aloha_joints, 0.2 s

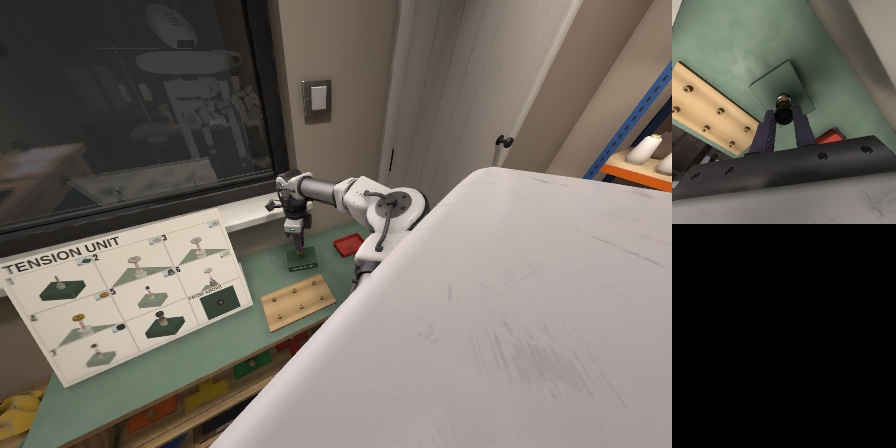R joints 82 109 -109 82 -68 75 138, 669 -404 91, 0 0 -100, 58 -81 0, 24. Torso joints 606. Base. Camera 225 -66 609, 50 -60 -62, -76 -64 0
[1.426, 1.907, -1.900, 1.431, -1.182, 1.309, 2.415, 0.21, 0.606, 0.000, 0.000, 0.000]

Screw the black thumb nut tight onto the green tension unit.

[1.414, 1.936, -1.940, 1.431, -1.143, 1.281, 2.770, 0.34, 0.606, 0.000, 0.000, 0.000]
